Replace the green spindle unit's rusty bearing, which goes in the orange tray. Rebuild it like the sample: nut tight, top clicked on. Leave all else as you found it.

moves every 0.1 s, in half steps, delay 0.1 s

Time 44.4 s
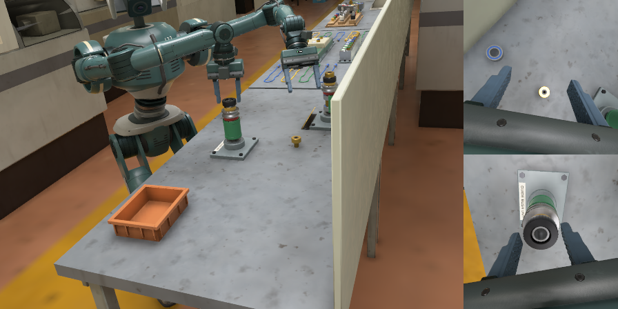C526 R485615579499600500598501481054e414572558 L545610570504579439400500493078e534565679

R500500500497614501500
R500500500499612502500
R500500500500612500500
R500498500500612500500
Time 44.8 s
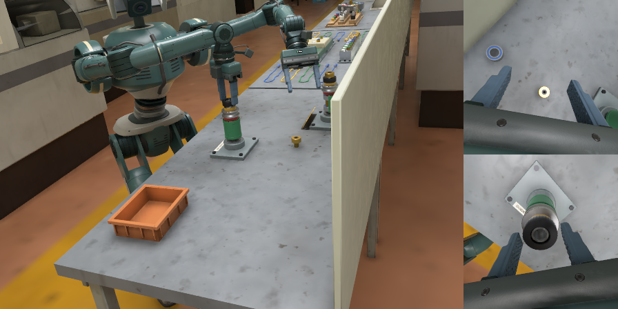C526 R485615579499600500552500415054e414571558 L545610570504579439400500493078e534565679

R500498500499612502500
R500500500499612502500
R500502500497614501500
R500500500497614501500
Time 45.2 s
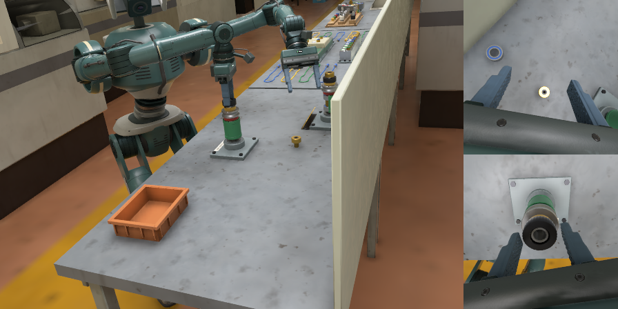C526 R485615579499600500473500404054e413569558 L545610570504579439400500493078e534565679

R502498501500612500500
R500500500500612500500
R500500500499612502500
R500500500499612502500
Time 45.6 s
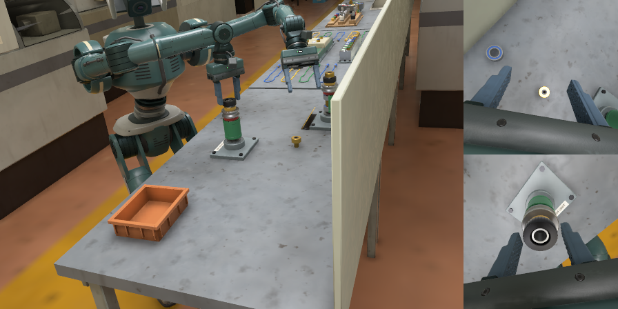C526 R485615579500600500411500455054e413567558 L545610570504579439400500493078e534565679

R500500500497614501500
R500500500498614499500
R500500500500610500500
R500500500500612500500
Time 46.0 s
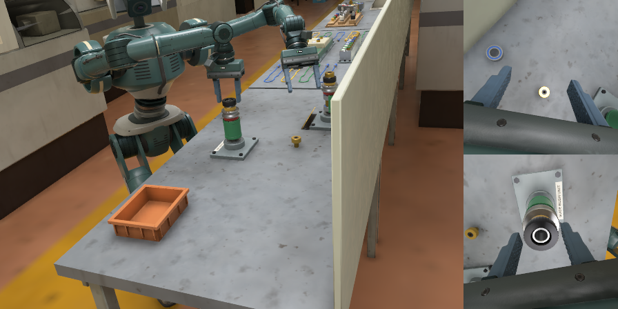C526 R485615579500600499407500536054e413564559 L545610570504579439400500493078e534565679

R500498500499604502460
R500500500499566502460
R502500501500516500460
R503500499501458498490
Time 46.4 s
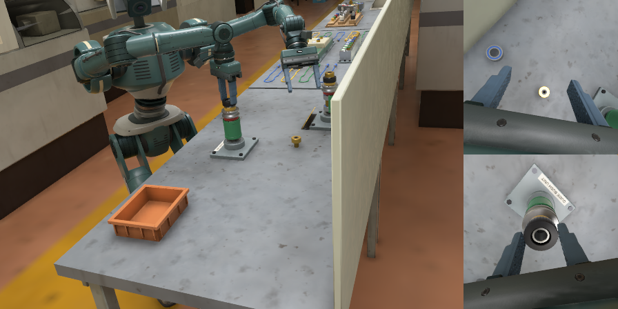C526 R485615579499600500443500582045e412562560 L545610570505579439400500493078e534565679

R503500499501412498490
R501500498501392498490
R501500498501390498500
R500498500501390498500
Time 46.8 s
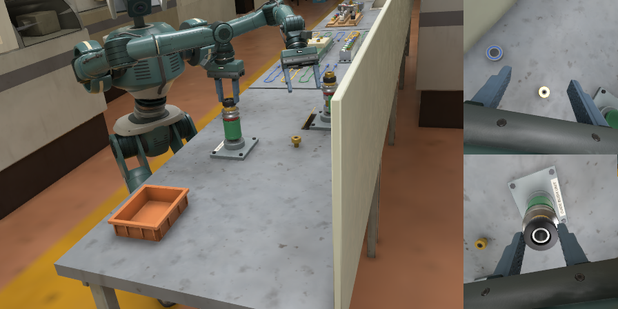C526 R485615579500600500406500534045e413564559 L545610570504579439400500493078e534565679

R500498500501394498500
R500498500501394498500
R500496500501394498500
R500496500503394499500
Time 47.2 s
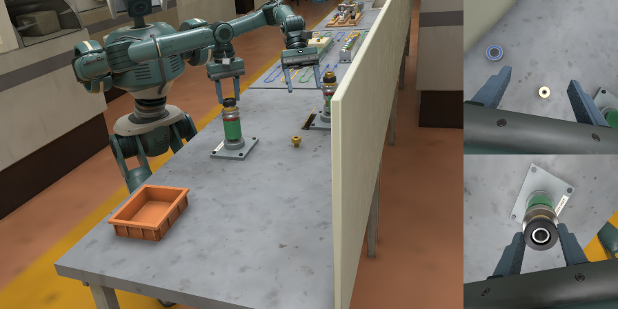C526 R485615579499600499409499458045e413566559 L545610570504579439400500493078e534565679

R498496499503394499500
R498494499503394499500
R498494499501394498500
R498494499504394498500
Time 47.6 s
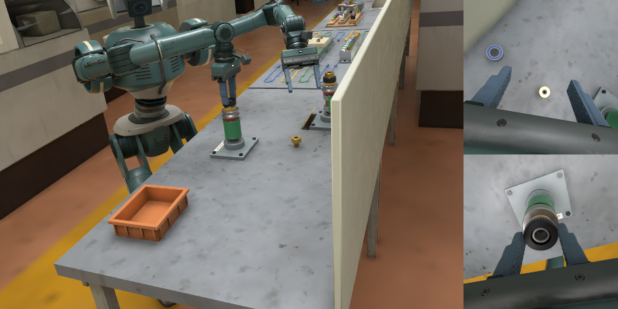C526 R485615579499600499465499406045e414568559 L545610570504579439400500493078e534565679

R498494499504400498500
R498498499500436500500
hold
hold
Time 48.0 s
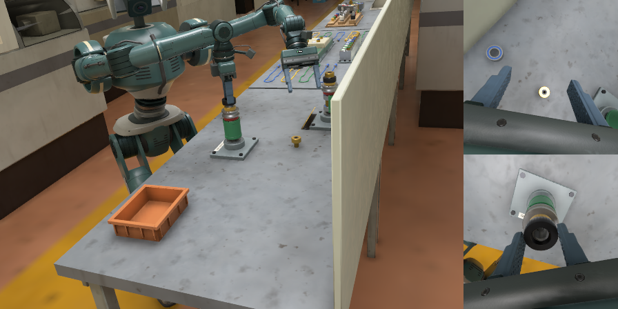C526 R485614579500600500522500402045e413570558 L545610570504579439400500493078e534565679

hold
R498488499
R496474495
R484462479
R472462461 L497498501
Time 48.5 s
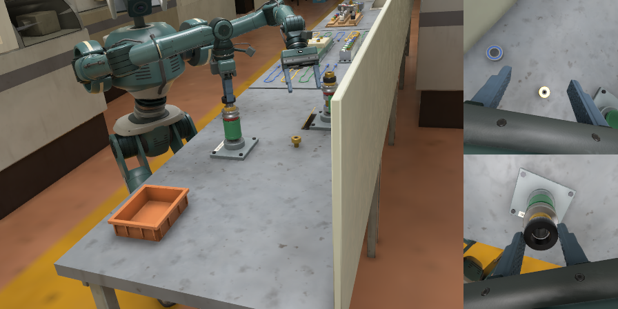C526 R485612579500600499522499402045e413568558 L545610570504579439400500493078e534565679

R459490442 L488496500
R450524430 L471492502501502498500
R446548426 L442490504
R447556427 L415490507500500500500
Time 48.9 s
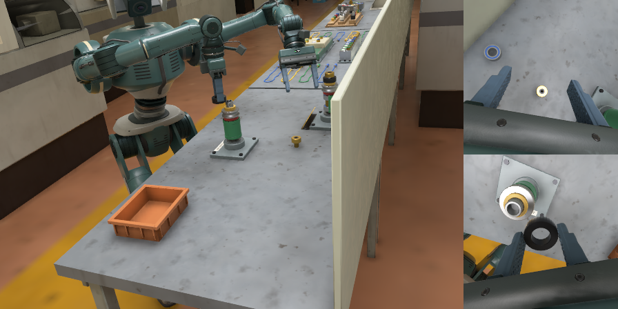C526 R477610567500600499522499402045e404568552 L542609571504579439400500493078e534565680

R451562433 L400490510e493476505
R453564437 L393494511
R455568438 L389498509
R457572439 L388500508
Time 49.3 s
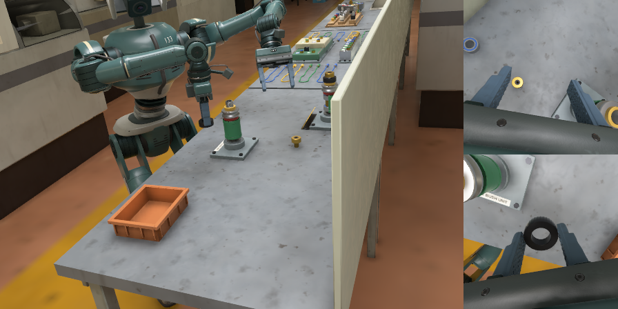C526 R466623553500600500522500402045e392575544 L522607573505579438400500493078e533560681

R458578444 L389500509
R461582448 L388504510e484466463
R467582456 L396510510e480464454
R473582466 L406522509500500500494
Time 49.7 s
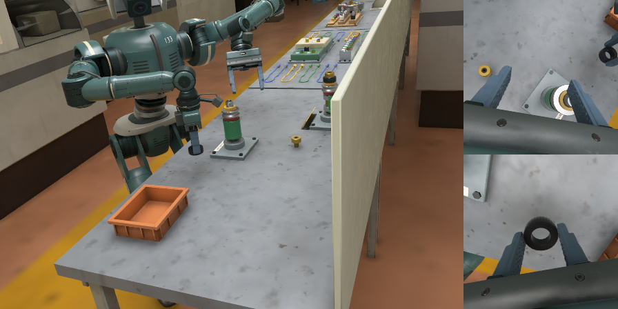C526 R457639541500600500522500402045e382584540 L498607575505579439400501493078e530555675

R486568480 L441548506
R495550493499500502500 L477574503
R501532498 L497590501
R502520501500500500517 L502590501e510542474
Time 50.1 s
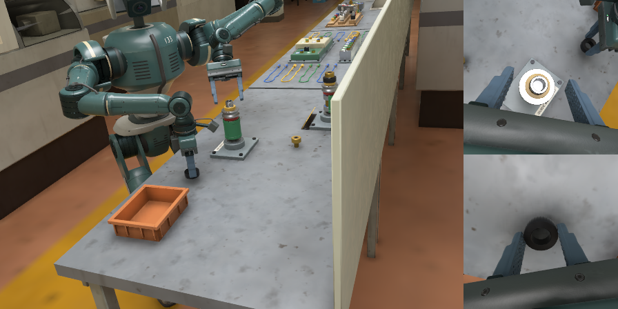C526 R454654536500600500522500402045e379591540 L484617576505579439400501493072e529554666

R500510500 L502582501e508536477
L500568500
L500550500
R499498502 L500530500500500500460
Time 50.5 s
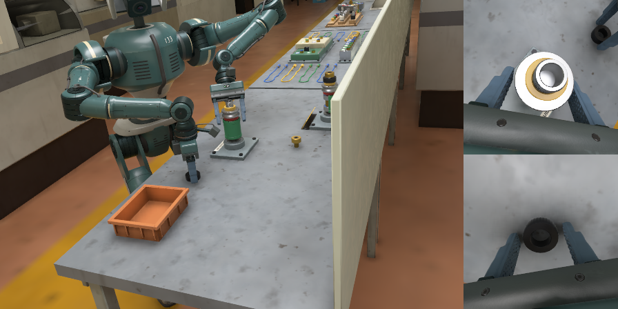C526 R454657536500600500522500402062e379592540 L485634576505579439400500493072e531563660

L500512500500500500460
L500502500500500500460
L500500500500500500460
L500500500500500500490
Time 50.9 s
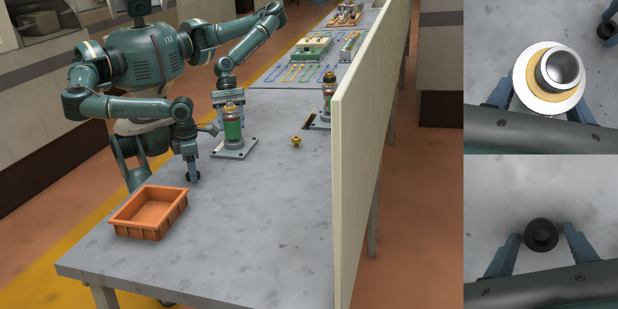C526 R454657536500600500522500402062e379592540 L485638576504579439400500493058e531566659

L500500500500500500490
L500500500500500500490
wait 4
L500490500
L500478500
L500462500
L498446499e494464515
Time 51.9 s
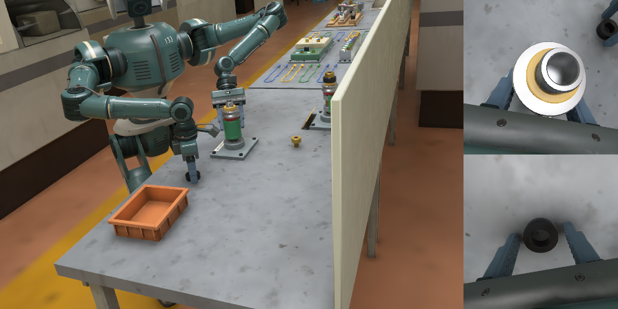C526 R454657536500600500522500402062e379592540 L485638576504580440400500493058e531565659

L498428499
R500498500 L499414502
R500488500 L500404500
R501470503498500499507 L499388502e484452532
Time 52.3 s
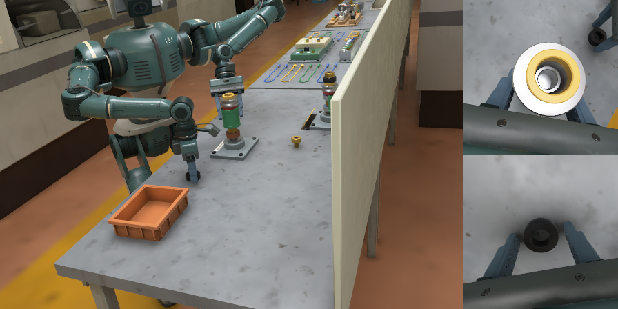C526 R454657536500600500522500402062e379592540 L485627576504580440400500493058e530558663

R502444504493504496500 L498388503e482452531
R508422507489506491500 L501408507e483464525
R517408514487510486500 L515430511500498500500e493480533
R525404525486512480500 L532444525500494500500e501494547
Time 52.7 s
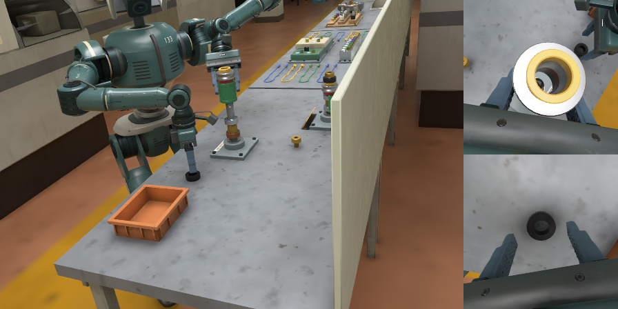C526 R454646536503600495519495402069e378587540 L484605577504579439400500493058e527549670

R534408538486514476500 L550480546500490500500e514518565
R542416547488514473500 L564518562500488500500e520540578
R549428555493514468500 L571548565500486500500e519556580
R550438558498514467500 L567556561500484500500e515560575
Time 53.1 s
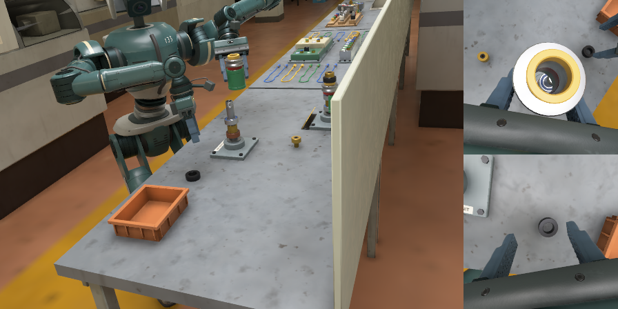C526 R461626544519597485508483402069e377578540 L494600585508579439401500487058e529552683

R550446563503512467500e511482504 L562562558500484500500e509564569
R552452566505510466500 L560566557500484500500e503564568
R556458575510508466500 L558572556500482500500e499568566
R557466578513508468500 L554572551500482500500e495570562
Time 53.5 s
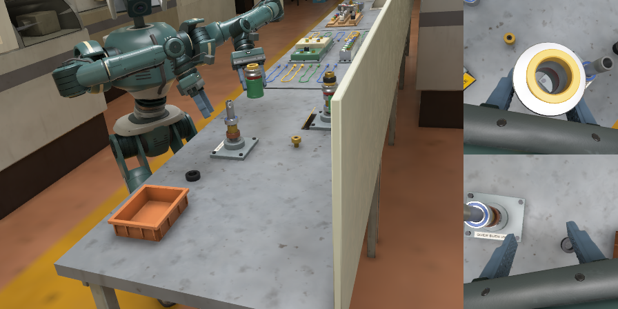C526 R472614557541590483495484401069e380575541 L509614598515579440403500475058e532566699

R556472580516506472500 L551576547500484500500e490570559
R553480576516504477500 L550580546500486500500e485560556
R541492558512502484500 L542580540500488500500e485542540
R524504534508502491500 L530572528500490500500e491526525
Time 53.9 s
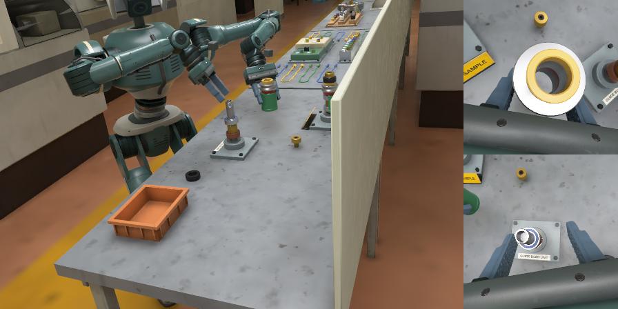C526 R484608574558581490488496401069e388575543 L520631608522579443407500464058e530580711

R508510514 L516556516501494498500e497516510
R502514504 L507536508501496498500
L501514503
hold
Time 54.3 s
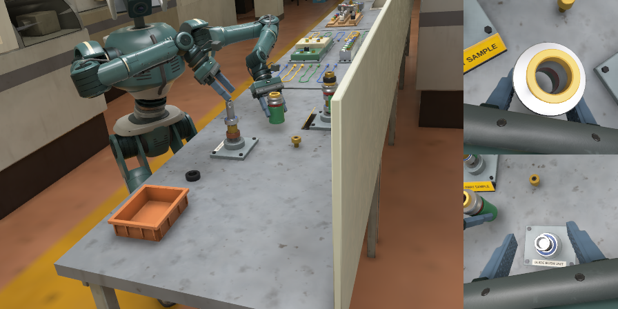C526 R487610579561579492487500401069e391578543 L525644612526579445409501459058e529584714

R498500499
hold
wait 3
L497496501498500499500
hold
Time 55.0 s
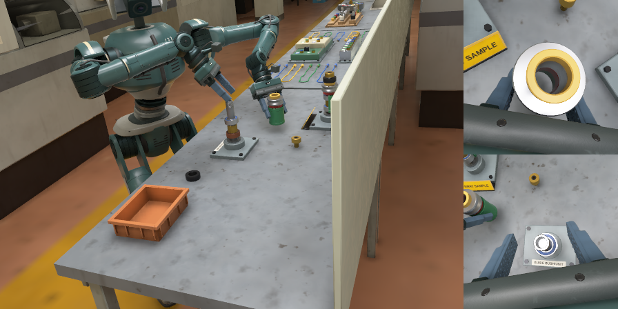C526 R487610579561579492487500401069e390578543 L525645612526579445409501459058e529584714

hold
hold
R500512504500500500496 L500506500499500502500
R498528508498498499492 L499514502
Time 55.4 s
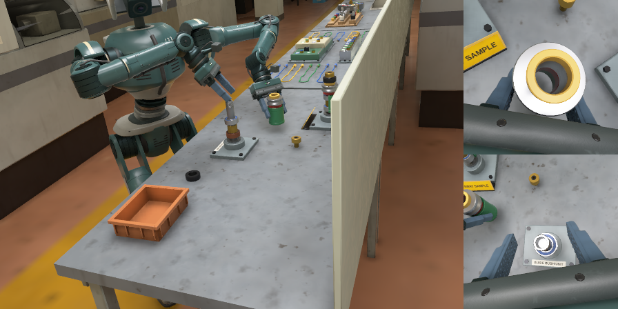C526 R487610579561579492487500401069e390578543 L525644612526579444409501459058e529584714

R497552505 L499520502
R497570501500500500500 L499522502
R500574500 L500518500
R500566500 L500514500500500500517
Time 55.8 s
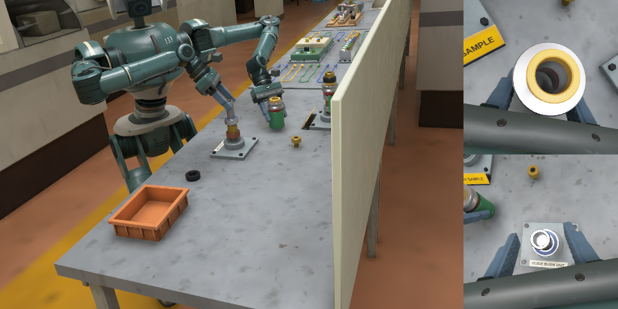C526 R487620580561579492488500401061e390583543 L525649612525579444409500459058e529584713

R499546502 L500506500
R497528501
hold
R500504500
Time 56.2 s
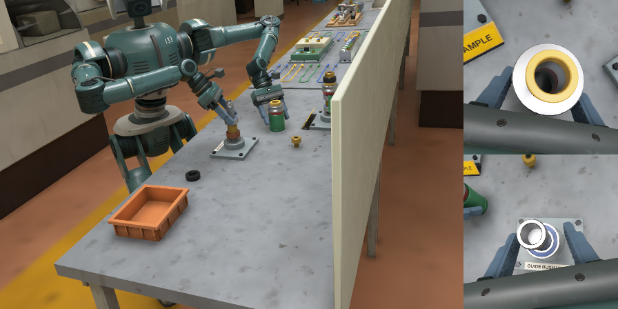C526 R487631580561579492488500401061e390589543 L525651612525579444409500459075e529584712

R500500500
R500500500500500500460
R500500500500500500460
R500500500500500500460
